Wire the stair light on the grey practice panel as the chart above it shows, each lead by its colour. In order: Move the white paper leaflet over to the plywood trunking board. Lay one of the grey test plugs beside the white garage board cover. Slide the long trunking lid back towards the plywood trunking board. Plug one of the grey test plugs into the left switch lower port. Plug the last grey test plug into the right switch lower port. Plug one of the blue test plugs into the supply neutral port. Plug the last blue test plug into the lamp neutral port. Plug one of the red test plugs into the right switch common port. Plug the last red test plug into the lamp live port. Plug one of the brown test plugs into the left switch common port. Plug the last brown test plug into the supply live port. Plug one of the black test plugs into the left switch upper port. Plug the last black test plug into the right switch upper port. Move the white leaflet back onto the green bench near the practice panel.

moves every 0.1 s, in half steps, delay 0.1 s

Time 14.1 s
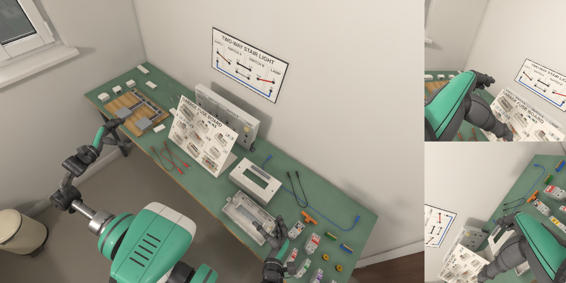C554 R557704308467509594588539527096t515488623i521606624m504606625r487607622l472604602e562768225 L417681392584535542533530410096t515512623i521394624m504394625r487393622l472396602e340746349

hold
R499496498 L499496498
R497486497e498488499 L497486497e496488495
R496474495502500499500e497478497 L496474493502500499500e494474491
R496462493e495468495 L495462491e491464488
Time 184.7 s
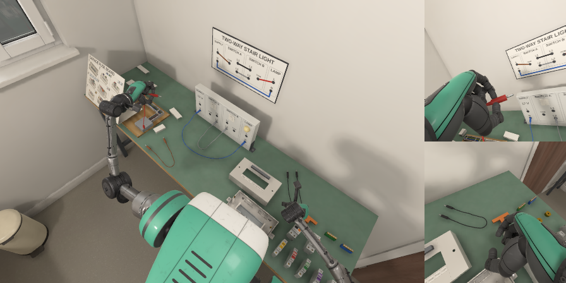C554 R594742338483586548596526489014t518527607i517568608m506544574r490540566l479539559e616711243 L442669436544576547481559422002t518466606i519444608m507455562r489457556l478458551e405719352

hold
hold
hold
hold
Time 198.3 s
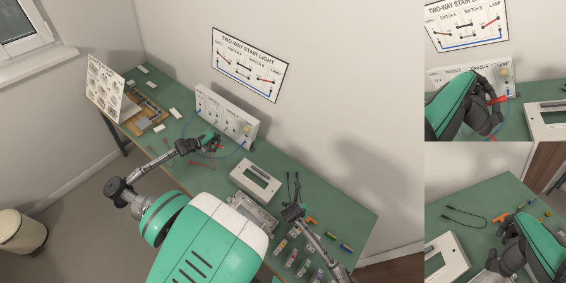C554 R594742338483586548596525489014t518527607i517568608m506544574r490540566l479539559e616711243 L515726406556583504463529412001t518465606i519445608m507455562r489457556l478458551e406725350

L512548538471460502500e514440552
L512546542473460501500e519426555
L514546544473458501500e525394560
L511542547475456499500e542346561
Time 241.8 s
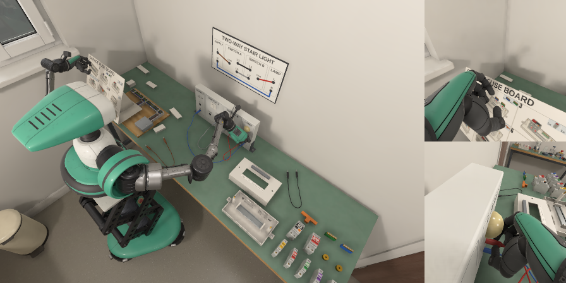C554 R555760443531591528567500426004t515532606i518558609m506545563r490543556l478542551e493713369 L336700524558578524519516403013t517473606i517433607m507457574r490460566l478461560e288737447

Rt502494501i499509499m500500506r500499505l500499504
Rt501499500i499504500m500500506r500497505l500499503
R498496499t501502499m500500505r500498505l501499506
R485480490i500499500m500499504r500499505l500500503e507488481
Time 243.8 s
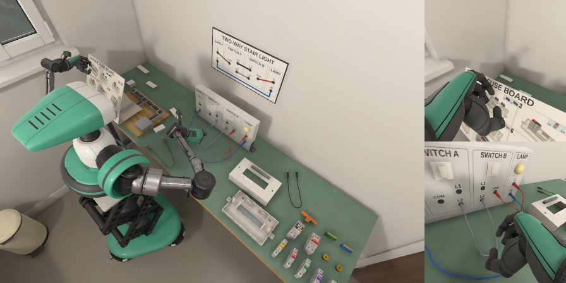C554 R481760448497591542600499508013t517527606i517567608m506543574r490540566l479539559e495716349 L336700524558578524519516403013t517473606i517433607m507457574r490460566l478461560e289737447

R404532505502456501500e496516501
R403530502502458501500
R401528496501458502500
R400524490501458502500
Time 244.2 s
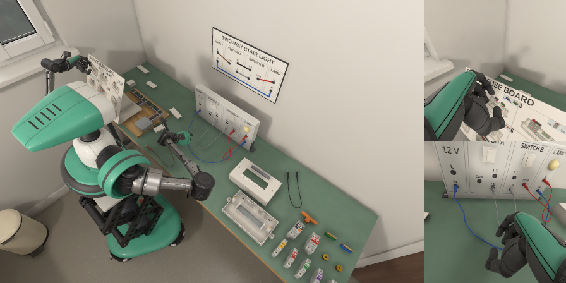C554 R462766448486590541594499535013t517527606i517567608m506543574r490540566l479539559e495719350 L336700524558578524519516403013t517473606i517433607m507457574r490460566l478461560e289737447

R398522482501460502500e492516510
R396520476500464500500e494516516
R399518472500466500500e490520517
R407518469501470502500e490522515
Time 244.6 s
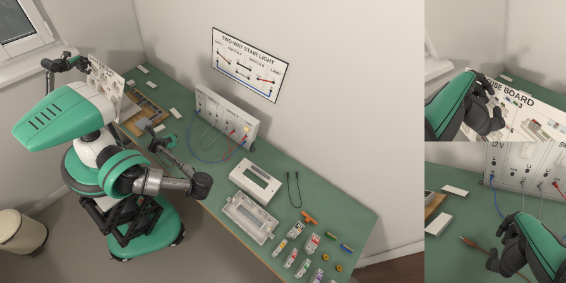C554 R440771445474590535580499561013t517527606i517567608m506543574r490540566l479539559e493723353 L336700524558578524519516403013t517473606i517433607m507457574r490460566l478461560e289737447

R417516471501474502500
R437516474500482500500
R459516480500490500500
R478510489
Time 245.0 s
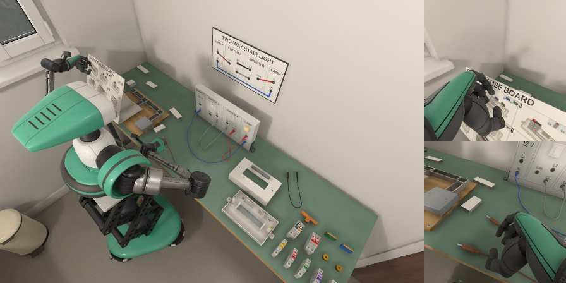C554 R422775439468590530567499574013t517527606i517567608m506543574r490540566l479539559e490728356 L336700524558578524519516403013t517473606i517433607m507457574r490460566l478461560e288737447

hold
hold
hold
R489508513500498500500
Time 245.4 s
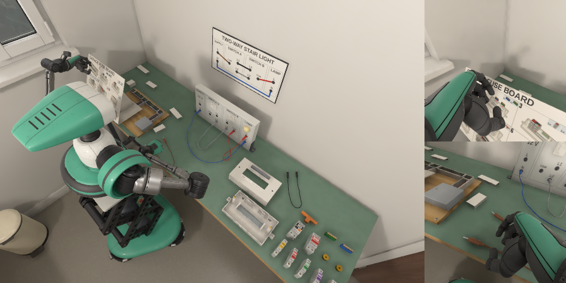C554 R419776437467590529565499576013t517527606i517567608m506543574r490540566l479539559e490730356 L336700524558578524519516403013t517473606i517433607m507457574r490460566l478461560e289737447

R476518525
R467528532e479522545
R469534529498498501500e478520541
R479536520e482518526
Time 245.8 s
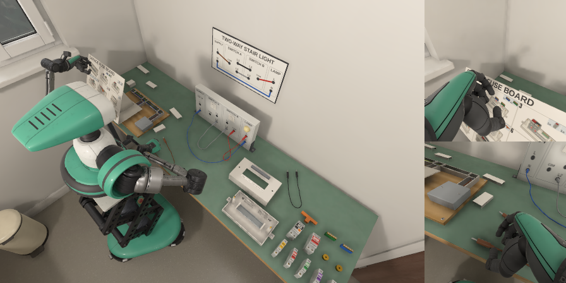C554 R414780443467590529565500576013t517527606i517567608m506543574r490540566l479539559e487733362 L336700524558578524519516403013t517473606i517433607m507457574r490460566l478461560e289737447

R489534511e487516512
R495526505e493512504
R498516501e496506499
R500508500e499502498
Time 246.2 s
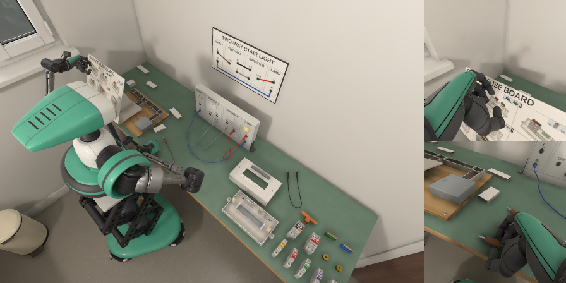C554 R411787445466590528564500577013t517527606i517567608m506543574r490540566l479539559e483737366 L336700524558578524519516403013t517473606i517433607m507457574r490460566l478461560e289737447

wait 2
Rt501499501
Rt501502501i500498501
Rt500504501i500495501
hold
Rt500503500i501495500
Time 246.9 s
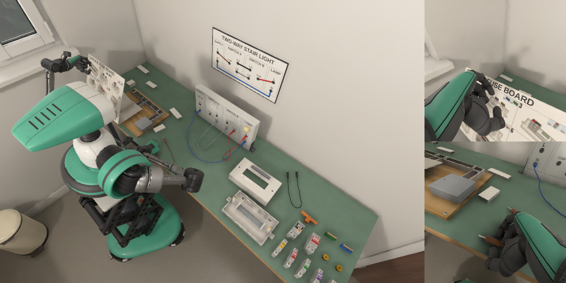C554 R411787445466590528564500577010t518529607i517565608m506543574r490540566l479539559e483736366 L336700524558578524519516403013t517473606i517433607m507457574r490460566l478461560e289737447

Rt500502500i501495500
Rt500502500i501495500
Rt499503500i500495500
Rt499503500i500495500
